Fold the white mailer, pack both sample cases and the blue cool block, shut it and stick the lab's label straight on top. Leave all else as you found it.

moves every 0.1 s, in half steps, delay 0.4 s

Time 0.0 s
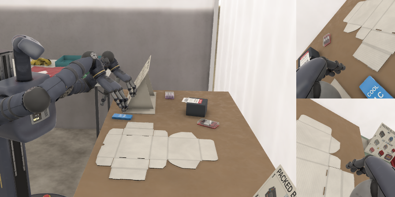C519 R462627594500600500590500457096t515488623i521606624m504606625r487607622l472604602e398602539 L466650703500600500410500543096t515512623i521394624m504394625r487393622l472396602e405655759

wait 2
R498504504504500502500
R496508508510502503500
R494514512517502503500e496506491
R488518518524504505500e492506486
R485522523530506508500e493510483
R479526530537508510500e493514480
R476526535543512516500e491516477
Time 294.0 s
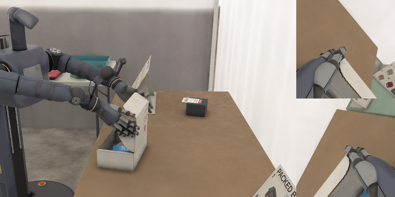C519 R477627574561525575556554437030t556604575i527644597m504654601r482646595l460623583e356585544 L483626598520525405421447469030t556396574i527356597m505347601r482354596l461379586e444631708

R467514516502496496500i500501499m499501497l500498502 L460514499494502499500l500500499e478550494
R467516516502496496500i500499500m499501496r499496505 L460516499496502498500r497509509l500501500e480544500
R467518516502496496500i500501498m500499501l501498502 L461518501496504498500m500499498l500499499e478542501
R467522516502498496500i500501497m500500502l501498502 L461522501494504499500m500501500r495509509e474548499
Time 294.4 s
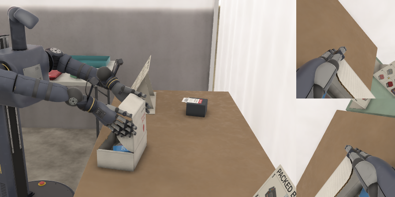C519 R474627574561524575557552437030t556604575i527643597m505653602r483646596l460624584e354583544 L480627598521525405420448469030t556396574i527356597m505346602r483354596l460377585e443634708

R468524518502498496500i500501499r496495506l500499501 L463524500494502499500l500498496e474546501
R470526517m500499502r496495506l500500501 L464526501494502499500r494509508l499498497e474544501
R472528515502498499500r496494507e494496499 L466526500494504499500e468548501
R473530514502498496500r496494507e489512491 L467528499494504499500r494508508e470544502
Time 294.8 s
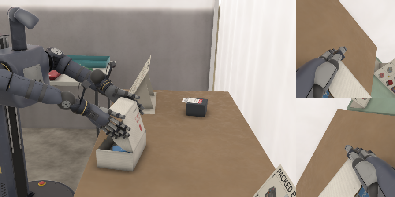C519 R466630576561523576560550437030t556604575i527643597m504653600r485647596l460622586e350579543 L472630600521524405418451469030t556396574i527356597m505346601r485355597l461378587e439643708

R475530513502498496500m499498502r497493507l501500500e487526485 L470530499494502499500r495509509
R475532513l500500499e484534482 L473532500494502499500l500498498e473536507
R481528511502498499500r498492507e488532484 L477528499r497508509l500499499e468538503
R487522512m497499502r498494506l500501499 L480520497497504500500l500499498e471532501
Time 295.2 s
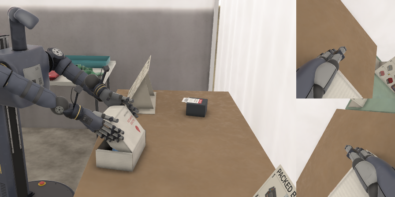C519 R461635578562522575560548436030t556604575i527644596m505654601r483647596l460622586e349574545 L467635601522522405417453470030t556396574i527356597m505347602r483356597l460378586e434652708

R499504506m497498502r499494506 L495502496497502502500r498507507l500499498
R513484501504498502500m496499502 L512482496r499506506
R518474494505498504500m496499501r500494507 L519474499498502504500l500498498
R516478488r501494507 L519478506498504504500r500507506
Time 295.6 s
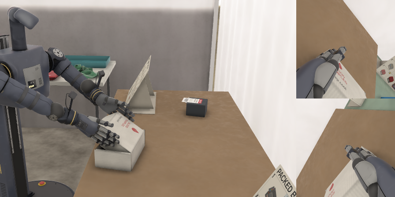C519 R456641579563521575562546436030t556604575i527644597m506653602r481646596l460622586e346577543 L462640602523521405416454470030t556396574i527356597m505347602r481356598l460377585e428659709

R510486476m497500500 L518486519498504504500r501506506
R504490465502498503500 L518490529l499499498
R498494460501498502500m501501499r501498503 L515494538r501503503
R491496457m502500499r501503497 L513498542r501495495l500500499e506498543
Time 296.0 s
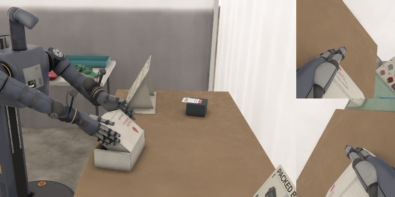C519 R457638578563521575561547436030t556604575i527644597m504653603r480645597l461623585e346577543 L463638603523521405417453470030t556396574i527356597m505347602r480357600l460378586e428659708

R491500470r501504495 L507500530r501493493l500501501
Rr501503496 Lr501494493
R500500497r500503497 L501500502
Rm501501500
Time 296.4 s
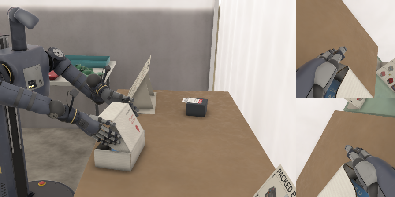C519 R458636570561521576561548437030t556604575i527644597m502653603r482640603l461623585e341584539 L467636609521521404417452471030t556396574i527356597m505347602r481363605l460376584e430658713

Lr500499499
Rr500500499
Rr500501498
R500500503r500500499
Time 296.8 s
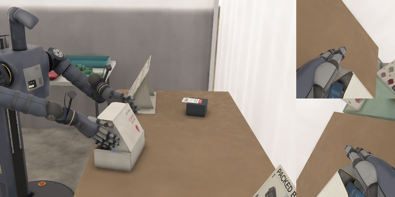C519 R457636568561521576561548437030t556604575i527644597m504653602r482645598l461623585e338589537 L468636612521521404417452472030t556396574i527356597m505347602r482356598l460377585e430658717

hold
R500498503r500499501
R501498502
hold
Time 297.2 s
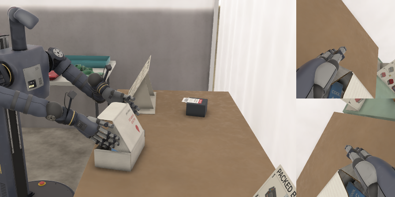C519 R457636567561521576561548437030t556604575i527644597m505654602r482646597l461623585e337589537 L468636612521521404417452472030t556396574i527356597m505347602r482355597l460377585e430658717

hold
R493494493491492501500 L499508516507512493500
R484488484481482501500 L498518531516526484500
R478484476471474501500 L496528545524540475500
R475482476465470503500 L493534552529550472500
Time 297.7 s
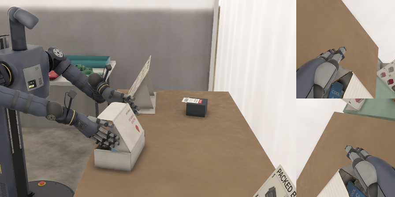C519 R457636568561521576561548437030t556604575i527644597m505654602r482645597l461623585e338588538 L468636612521521404417452472030t556396574i527356597m505347602r482355597l460377585e430658717

R473478473462468502500 L494536556531552468500e515446610
R473478473462466502500 L494534556531554468500
R471478474461464504500 L494534556531554468500
R470478472461464504500 L493534555531554468500
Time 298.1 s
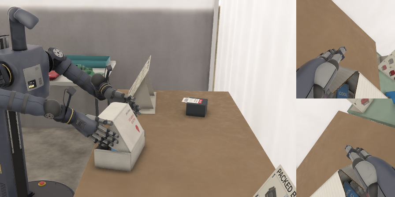C519 R454634565552531579568541439030t556604575i527644597m505654602r482645597l461623585e334593536 L467640617507529405409463482030t556396574i527356597m505347602r482355597l460377585e432656728

R471478474460464502500 L491534553531552468500
R472478475460464502500e505480504 L493534549530552466500
R479476481461466504500e512472506 L501534536526550461500
R490472490460468502500 L511532522520550456500
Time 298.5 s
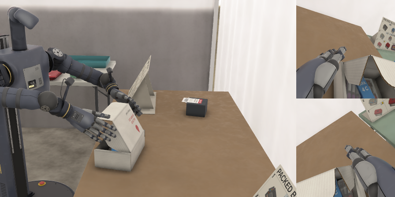C519 R447631559532554578581527448030t556604575i527644597m505654602r482645597l461623585e331594536 L464648630481552417402486514030t556396574i527356597m505347602r482355597l460377585e434644749

R515468507457472502500 L520532510514548451500
R538460522454476501500 L525530504510548449500
R555456535451478501500 L526530501508548450500
R564454540453478499500 L527530503508546450500
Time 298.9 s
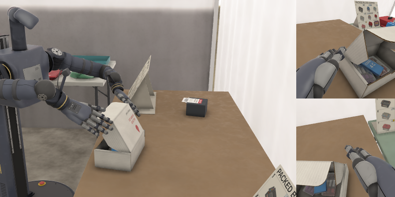C519 R441627554514573566591516462030t556604575i527644597m505654602r482645597l461623585e332590536 L462655639470572437411501545030t556396574i527356597m505347602r482355597l460377585e434633758

R562456542454480498500e570446543 L524532502509546447500
R557460538457482499500e563448546 L521532502508546450500
R547468531464486498500 L517526503507538458500
R535476524474490499500 L514518502505526469500
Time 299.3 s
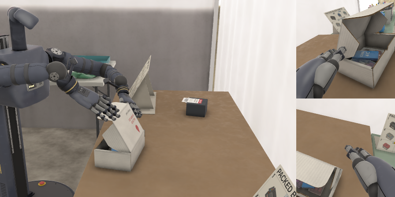C519 R447619556502593537598506479030t556604575i527644597m505654602r482645597l461623585e342581540 L468663642481588456441525577030t556396574i527356597m505347602r482355597l460377585e436631757

R519486513486494498500 L507508500503514483500
L502502499
hold
R497500500500500500500
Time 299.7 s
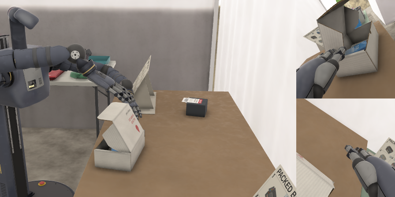C519 R459611563499600507600501491030t556604575i527644597m505654602r482645597l461623585e356571550 L473670643500594465478534591030t556396574i527356597m505347602r482355597l460377585e436633754

Rm500501498
Rt510492504i499495505m500499500r500500501
Rt522467520i497484516m500492508r501495506l500499502
Rt514438538i496475521m499472519r503484515l503494507
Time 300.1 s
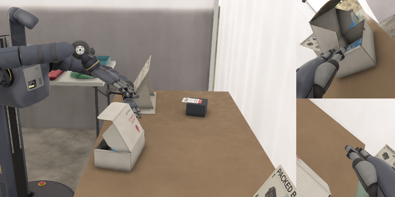C519 R461610564500600500600500494030t556604575i527644597m505654602r482645597l461623585e359570552 L474671643505594466486534593030t556396574i527356597m505347602r482355597l460377585e437634754

Rt480415544i495468521m499465519r504476518l507488513
R500500500t442413531i497477513m500466514r504474515l509486513
Rt449443513i498487506m500479506r502480509l507491508
Rt466470499m500488503r501486505
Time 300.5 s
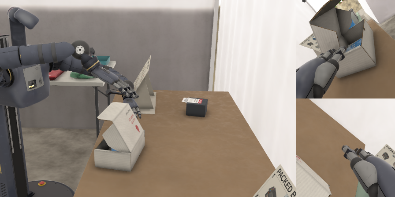C519 R461610564500600500600500494035t566595581i526638603m505652604r482644599l461623585e358570552 L474671643505594466486534593030t556396574i527356597m505347602r482355597l460377585e437634754

Rt487489497l503495503
Rt493495498m500498500l502497502
hold
hold
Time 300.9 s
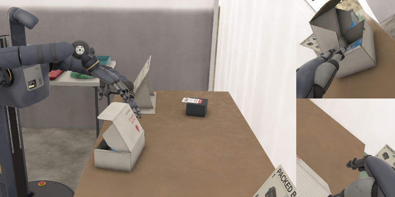C519 R461610564500600500600500494096t529498626i521608623m504612625r487614619l469609599e358570552 L474671643505594466486534593030t556396574i527356597m505347602r482355597l460377585e437634754

R508506524t500510501i500491501m500495500r500493501l500495503
R515512548500502500500t500518502i500484502m500488500r500487501l500490505
R524516574i500485501m500488500r500487500l500490505e529484526
R527518589500504500500t500513500i500488500m500488500r500489500l500490503e536480536
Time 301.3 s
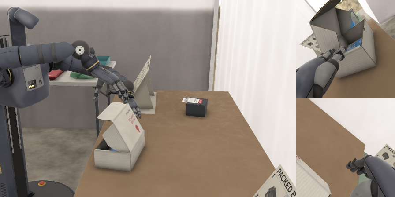C519 R461610564500600500600500494096t515488623i521606624m504606625r487607621l472602603e358570552 L474671643505594466486534593030t556396574i527356597m505347602r482355597l460377585e437634754

R529520595t500504500i500497500m500489500r500489500l500496501e541484540
R525524590500504500500t500504500i500496500m500495500r500495500l500496501e541490540
R520532565m500495500r500495500l500499500e533496528 L499504491
R510542537t500507500m500501500r500498500e522506514 L496508484
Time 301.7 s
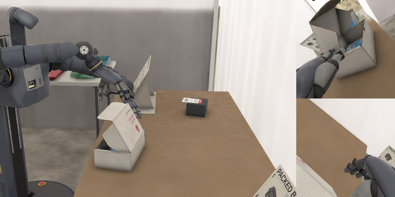C519 R463611571500600500600500493081t515500624i521594626m504598625r487598622l472595607e362568555 L474671643505594466486534593030t556396574i527356597m505347602r482355597l460377585e437634754

R503542515t500501500m500498500e511510502 L493510480
R500534503t500507500i500496500m500497500 L496508484
R499516498t500497500i501500500m500498500 L497504490
Lm500501502
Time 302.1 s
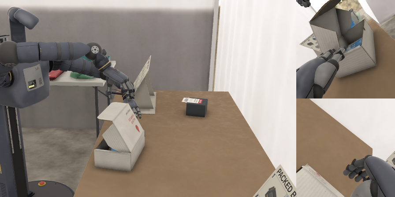C519 R469616590500600500600500490064t515508625i521586626m504587625r487587622l472588609e370566563 L474671643505594466486534593030t556396574i527356597m505347602r482355597l460377585e437634753

Rt500496500i500502500
Lm500501501
Lm500499499
R500500500
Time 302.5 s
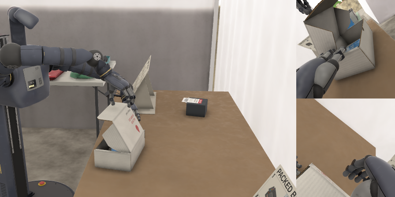C519 R470624593500600500600500490055t515513625i521583626m504584625r487585622l473587609e372568563 L473673639505594466486534593030t556396574i527356597m504347602r482355597l460377585e437635751

R500502500 L499502498
R502508496 L500508493
R502512496 L500516490
R502512496 L501520492
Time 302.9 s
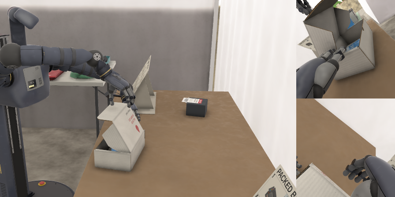C519 R470624593500600500600500490060t515509625i521584626m504585625r487585622l473587609e372568563 L473673639505594466486535593029t556396574i527356597m504348603r482355597l460377585e437635751

R500512497 L499520496
R499510498 L499518498
R500510500 L499518498
R500512500 L499518498
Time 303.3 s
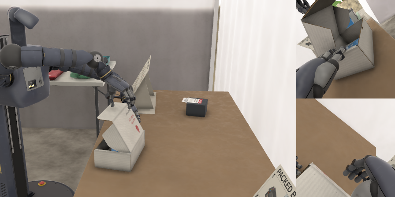C519 R470626592500600500600500490060t515509625i521585626m504585625r487585622l473587609e372568562 L473675638505594466486535593030t556396574i527356597m504346602r482355597l460377585e437636750

R497520500 L500518500i500502502m501502503
R494528499 Li500503504m502503504
R493532500 Li500504505m502503504
R494534502e499502498 Lm501504505
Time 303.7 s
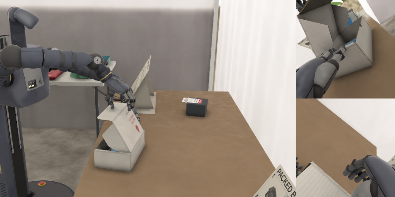C519 R470628592500600500600500490060t515509625i521585626m504585625r487585622l473587609e372569562 L473678638505593464486536592032t556396574i527355594m504344598r482355597l460377585e437638749

R494534502499500498500 Li500506507m501505506
R494534502500500497500
R493534500500500497500 Li499506507m501506507
R494536499500500497500 Li499507507m501507508
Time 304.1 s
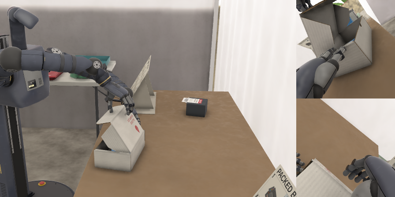C519 R469633593500600500600500490061t515509625i521585626m504585625r487585622l473587609e372571561 L473679638505593463486537592033t556396574i527353593m504342597r482355597l460377585e436638749

R497536500499500496500t500503500 Li499507508m502508508
R497536500499500496500 Lm502509509
R499538498501500494500 L498514501508502501500i500506507
R499538498500500493500t500505500 Li500507507
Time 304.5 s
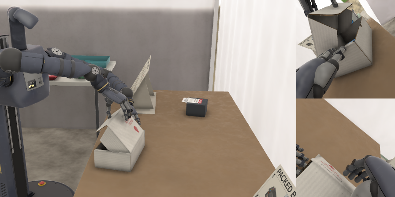C519 R467640593502600500600498490063t515507625i521585626m504585625r487585622l473587609e372572560 L473679638505593463486537592032t556396574i527355594m504344598r482355597l460377585e436639749

R499538498499500488500e497526485 Li500507507m502507507
R494536499497502485500t500507500e491536477
R492536499498502480500e486538473
R490534500498500477500t500508500 Li500507508m503508509
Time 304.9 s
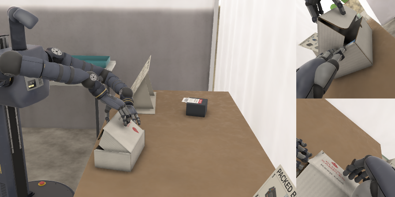C519 R466647593505600500599495490064t515506624i521585626m504585625r487585622l473587609e372574559 L473678637506593463486538592031t556396574i526356596m504346600r482355597l460377585e436638749

R487532499498500477500t500505500i500498500m500499500r500494500l500494500
R488528501498500480500t500508500i500496500m500497500 Lm503506507
R493520500498500487500t500507500i500495500 Lm503508509
Li500507507m503509510
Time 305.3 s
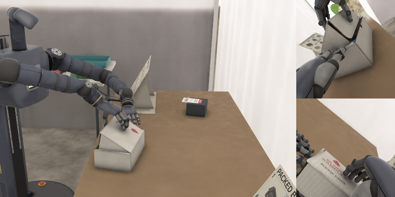C519 R464654594517599498598483490063t515507624i521585626m504585625r487585622l473587609e370580555 L473678637506593463486538592030t556396574i526356596m504346600r482355597l460377585e436639749

Rm500495499 Li500507507
Rt500506500
hold
R501506494502500503500
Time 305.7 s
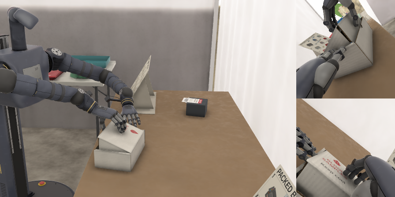C519 R462657594529596497595470491063t515508624i521585626m504586626r487580622l473581609e367588550 L473678638506593463486538591030t556396574i527356597m504346601r482355597l460377585e436639749

R500506490501500509500
R497506482502500516500
R494508475502500520500r500499500 Lm503509509
R495512472502502530500m500495500 Li500506506
R498520480503502542500t498507500e526476526
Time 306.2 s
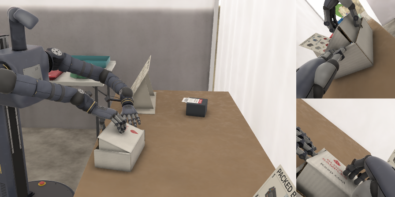C519 R462657594529596498595471491063t515508624i521585626m504586625r487580622l473581609e367589550 L473678638506592462486538591030t556396574i527357597m504346602r482355597l460377585e436639749

R500526490504502544500t499509500m500496500
R500528493504500536500t499510500i499495500m499496500
R503520493502500523500t500511500i499494500 Li500505505
Rt499496500i500501500m500501501r500506500l500506500 L498518501
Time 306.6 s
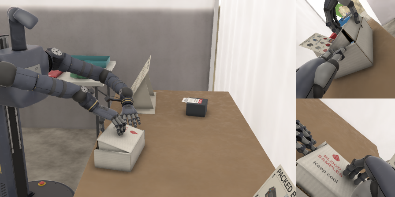C519 R461657591513599499599487491063t517507624i522585626m505586625r487579622l473581609e367583552 L473678638506592462486538591029t556396574i527357598m504347602r482355597l460377585e436639749

hold
Ri500503500m500502500
Rt500497500
Ri500503500 Li499504505
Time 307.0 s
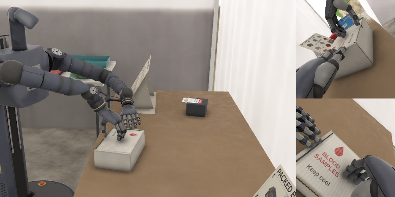C519 R460661590493600501599507491051t516517625i521582626m504582625r487579622l473581609e373582556 L473678637506592462486538591029t556396574i527357597m505346602r482355597l460377585e436639749

R502502499500500500500m500501500 L502502499500500500500
Lm501509509
hold
Li499503503m501505505
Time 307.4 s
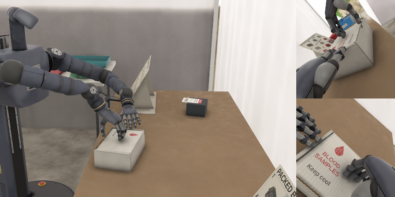C519 R460661590492600501599508490059t515510625i521583625m504584625r487584622l472587609e373582556 L473678637506592462486538591029t556396574i527357597m505346602r482355597l460377585e436639749

Lm501505505
Lm500504504
R504506499500502503500 Li500502502m500503503
R506506498i500503500 Li500501501
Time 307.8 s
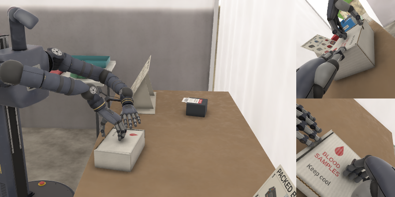C519 R460661590492600501599508491060t515509625i521584625m504584625r487585622l472587609e373582556 L474677637506591460486540590026t556396574i527360601m505350605r482355597l460377585e436639750

Li500501500m500502502
Li499500500m500501502
R502508499 Li500499499m500501502
Ri499505500 Li500498498m500502502
Li500498498m500506506
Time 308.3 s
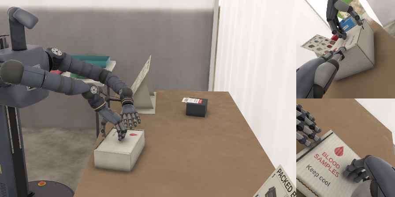C519 R460661590492600501599508490060t515509625i521583625m504584625r487585622l472587609e373582556 L473677637506592461486540591027t556396574i526360601m505349605r482355597l460377585e436639750

R502504499m500500501 L503502500i500498498m500502501
R500496497i500506500 L501492502m500501500
R500486497 L500482507504498502500m500499498
R500474493500500497500i501500500 L493464517507494503500m500499497
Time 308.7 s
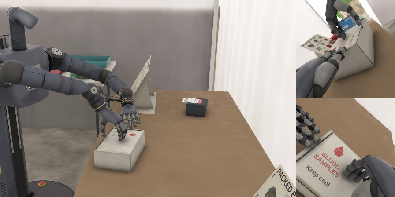C519 R460661590492600501599508490060t515509625i521583625m504584625r487585622l472587609e373582556 L473677637506592461486540591028t556396574i526358599m505348604r482355597l460377585e436639750

R494466485499498491500i500497500 L480450534508488504500m500496495
R489458471498498484500i500496500 L465444557514476505500m500495494
R486456463499498478500m500500499 L452442574517466507500
R486460463498496477500e446488470 L448440579519462509500
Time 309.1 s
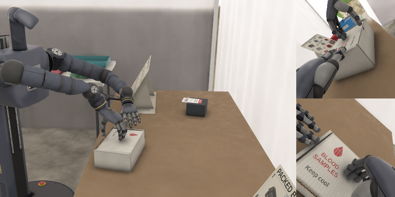C519 R461660590491600501599509490062t515509625i520588625m504584626r487585622l472587609e373582556 L474675638506592462486539591028t556396574i526356597m505352608r482355597l460377585e436638751

R487466465498496480500 L451446575519464509500
R489472468499498481500 L461458562515470507500m500501500
R493480473498498484500 L474472543509480506500m500497496
R497490485 L487486519506490505500
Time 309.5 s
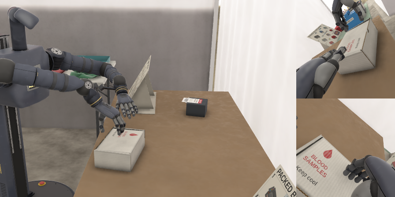C519 R459652585502600500600498491061t515509625i521585625m504584626r487585622l472587609e365580551 L467664649508595471470530591028t556396574i526356597m505350606r482355597l460377585e434629762

L496496505
hold
hold
L519474482503500500500
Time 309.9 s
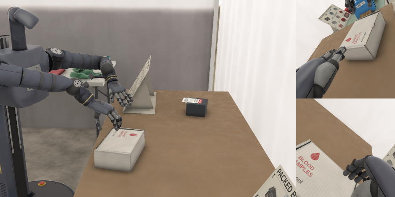C519 R457645578516599499598484493060t515509625i521585625m504584625r487585622l472587609e356579546 L458655663509598483449520584027t556396574i526356597m505352608r482355597l460377585e430622771

L539448462507500503500m500501500
L560424442511502505500m500497496
L570412433515502507500
L573402427515502507500
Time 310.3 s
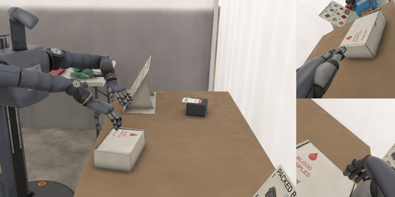C519 R458645577517599499598483494060t515509625i521585625m504584625r487585622l472587609e355579546 L458655664508598484448517584028t556396574i526356597m505350606r482355597l460377585e430622771

L570402430514500505500
L558420444511500505500e530442402
L542444460507500503500e515452432
L523472481503500500500e508474463
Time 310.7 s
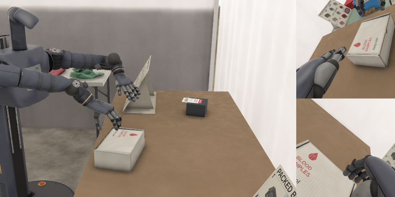C519 R458645577517599499598483494060t515509625i521585625m504584625r487585622l472587609e355579546 L470640653504600491448509585028t556396574i526356597m505351607r482355597l460377585e441618754

L506490495
hold
L501500502
hold
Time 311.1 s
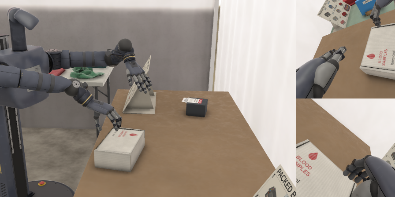C519 R457645577517599499598483494060t515509625i521585625m504584625r487585622l472587609e355580546 L482623641500600500448500586028t556396574i526356597m505350606r482355597l460377585e448606733

B504500507
B511500518
R504500502 B519501533
L507504503 B526501545
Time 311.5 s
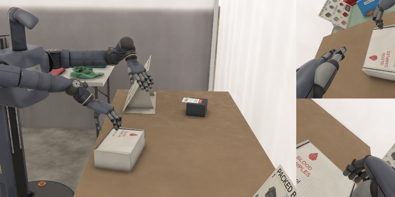C519 R457645577517599499598483494060t515509625i521585625m504584625r487585622l472587609e355579546 L483622641500600500449500586028t556396574i526356597m505350606r482355597l460377585e448605732

B533502556
R502502503 L502500503 B538502564
R502500503 B541503571
B544503574
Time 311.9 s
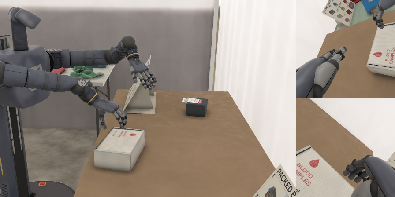C519 R465645582517598500598483499060t515509625i521585625m504584625r487585622l472587609e365579546 L487622647500600500444500583028t556396574i526356597m505350606r482355597l460377585e449605736

L501500504 B545503576
B545503575
B542503573
B539503566
